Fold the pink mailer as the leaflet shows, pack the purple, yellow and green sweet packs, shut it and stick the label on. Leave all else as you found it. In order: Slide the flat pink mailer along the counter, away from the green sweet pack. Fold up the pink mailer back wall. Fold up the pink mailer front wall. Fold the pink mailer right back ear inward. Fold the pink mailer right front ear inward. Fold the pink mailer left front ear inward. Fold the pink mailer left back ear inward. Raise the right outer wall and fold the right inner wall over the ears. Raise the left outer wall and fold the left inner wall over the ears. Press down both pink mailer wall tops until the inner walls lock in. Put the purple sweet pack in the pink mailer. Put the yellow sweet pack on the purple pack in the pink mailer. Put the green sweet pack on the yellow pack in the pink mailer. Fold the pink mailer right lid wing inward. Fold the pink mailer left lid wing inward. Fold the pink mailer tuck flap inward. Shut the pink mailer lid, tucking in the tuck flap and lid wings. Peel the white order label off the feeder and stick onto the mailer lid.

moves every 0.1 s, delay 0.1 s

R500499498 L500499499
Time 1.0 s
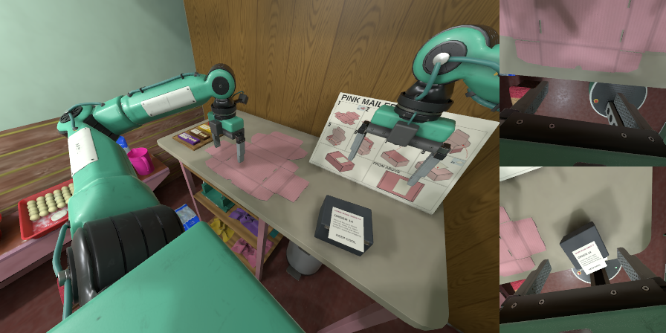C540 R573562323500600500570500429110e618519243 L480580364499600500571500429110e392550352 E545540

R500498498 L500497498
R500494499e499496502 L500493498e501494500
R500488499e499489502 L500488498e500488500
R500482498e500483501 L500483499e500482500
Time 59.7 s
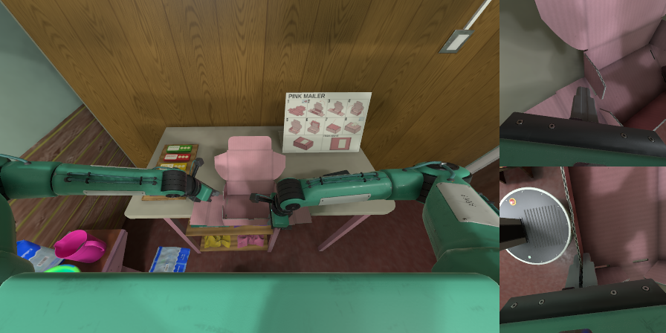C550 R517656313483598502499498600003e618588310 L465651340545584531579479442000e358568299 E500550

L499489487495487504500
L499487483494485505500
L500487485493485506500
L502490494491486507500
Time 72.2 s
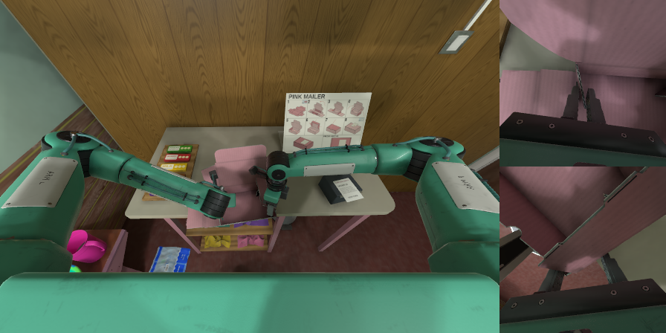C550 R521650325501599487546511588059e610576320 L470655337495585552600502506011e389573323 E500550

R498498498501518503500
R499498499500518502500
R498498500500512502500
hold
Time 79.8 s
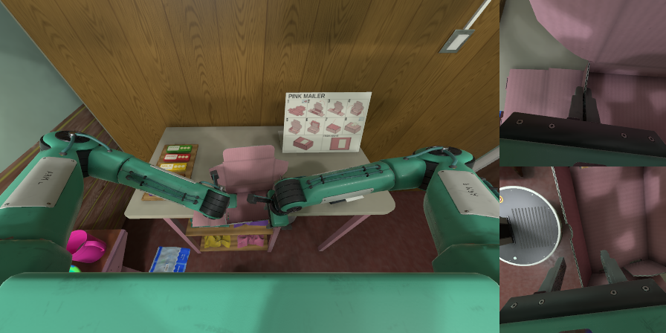C550 R514653316481597515492484598058e615582315 L472655336499586552600500502002e388573322 E500550

R500508500
hold
R500499499
R500499499500500500460
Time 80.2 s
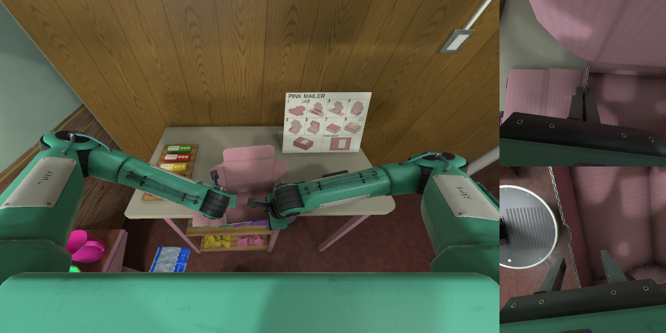C550 R514656316481597516492483598058e615583314 L472655336499586552600500502002e388573322 E500550

R501499501500499500460
R502499503500498500460
R501499503500499500465
R500499502
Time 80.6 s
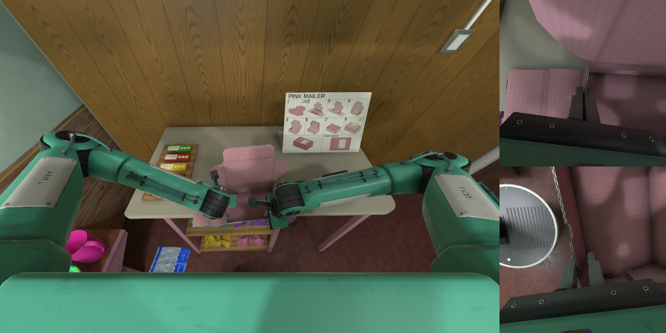C550 R515655317480597515490483598003e616582314 L472655336499586552600500502002e388573322 E500550

R501500500498500499500
R500500501497500499500
R500500501497500499500
hold
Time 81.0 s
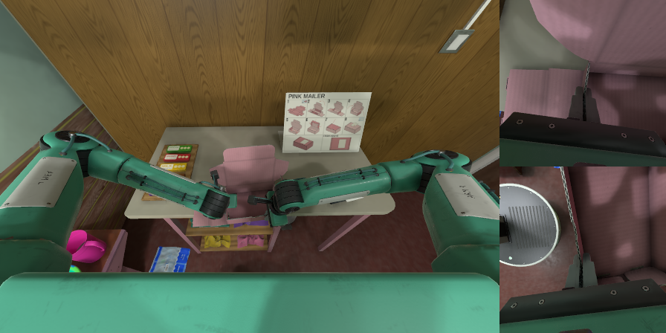C550 R515655318480597512489485598003e615582314 L472655336499586552600500502002e388573322 E500550

hold
hold
R497500496497503499500
R494500493493505499500
R492500491491506499500
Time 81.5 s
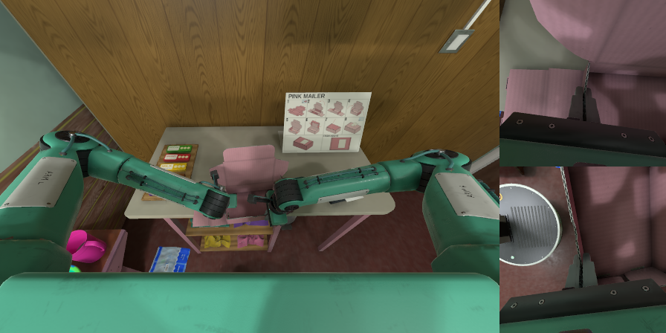C550 R514655317481598510490488599003e615582315 L472655336499586552600500502002e388573322 E500550

R493500491492505499500
R495500493494503499500
hold
hold
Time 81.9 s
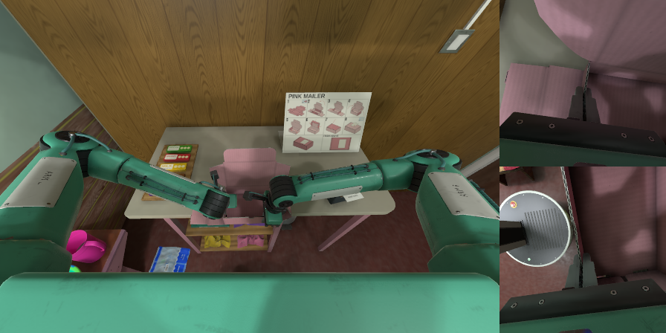C550 R512655315482598501497498600003e612583316 L472655336499586552600500502002e388573322 E500550

R500500498500500500500
hold
hold
R500500499500500500540
